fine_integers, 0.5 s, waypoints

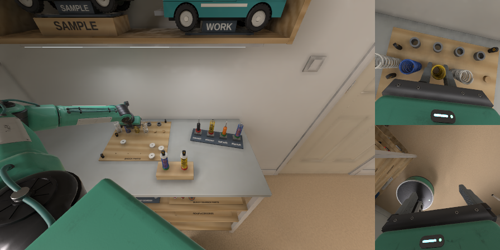R 413 -428 145, 0 0 -100, 0 -100 0, 110. L 534 669 55, 42 26 -87, 53 -85 0, 28. Base. Head 31 41. Camera 126 43 660, 64 38 -66, 51 -86 0
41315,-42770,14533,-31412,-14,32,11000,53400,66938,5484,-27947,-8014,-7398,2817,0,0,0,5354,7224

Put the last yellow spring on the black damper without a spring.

41302,-42756,14545,-31407,-14,16,11000,53841,66017,12944,-27961,-8018,-7408,10,4,-11,-3,5324,7227
